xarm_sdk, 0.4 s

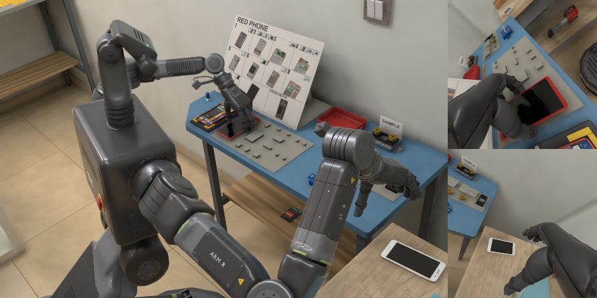R 430 -425 247, 0 0 -100, 100 0 0, 96, tips 15 -12 123, 21 106 124, 4 106 125, -13 107 122, -28 104 102. L 462 306 15, 0 -1 -100, -25 97 -1, 72, tips 15 -1 124, 24 -88 125, 7 -89 125, -10 -40 66, -21 -39 60. Base. Camera -128 -988 993, 30 74 -60, 88 -45 -12
right.set_servo_cartesian([429.8, -424.9, 247.3, -179.9, -0.1, 90.0])
right.set_gripper_position(850)
right.move_thumb(14.9, -12.0, 123.1)
right.move_index(21.1, 105.6, 124.2)
right.move_middle(3.9, 106.3, 125.3)
right.move_ring(-12.5, 106.7, 121.6)
right.move_little(-28.2, 104.3, 102.2)
left.set_servo_cartesian([462.2, 305.5, 14.7, -179.2, -0.2, -165.4])
left.set_gripper_position(641)
left.move_thumb(15.1, -1.2, 124.2)
left.move_index(23.6, -88.4, 125.0)
left.move_middle(6.5, -88.8, 125.0)
left.move_ring(-10.0, -40.2, 66.2)
left.move_little(-21.4, -38.9, 59.6)
base.move(0.0, 0.0, 0.0)

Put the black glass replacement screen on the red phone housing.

right.set_servo_cartesian([429.6, -425.0, 247.4, -179.9, -0.1, 90.0])
left.set_servo_cartesian([462.3, 305.4, 19.8, -179.2, -0.2, -165.4])
left.set_gripper_position(500)
left.move_thumb(15.1, -8.5, 124.3)
left.move_index(23.7, -85.0, 125.0)
left.move_middle(6.6, -87.5, 124.9)
left.move_ring(-10.0, -40.2, 61.2)
left.move_little(-20.4, -38.9, 56.6)
base.move(-0.1, 0.0, 0.0)
